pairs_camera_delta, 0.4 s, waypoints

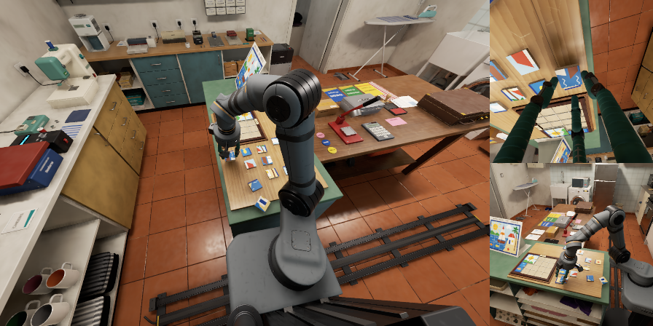R -75 -50 772, -5 39 92, -74 60 -30, 57. Base. Head -10 52. Camera 646, 0 -61 -79

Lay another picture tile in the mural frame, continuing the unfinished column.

position x=-1 y=-126 z=+80 rotation rx=+4.9 ry=-1.7 rz=-0.1 grip=-6 | base forward=+0 left=+0 turn_left=+0.0 | head pan=-0.1 tilt=+0.0
